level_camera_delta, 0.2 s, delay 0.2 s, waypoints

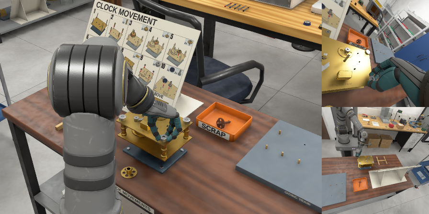R 2 581 714, -1 100 0, 99 1 17, 10, tips 13 27 105, 21 49 106, 5 50 105. Base. Camera 702, 0 57 82, 100 1 0

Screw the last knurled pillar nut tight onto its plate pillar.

R500500500499614499490t501512496i498490497m500494498
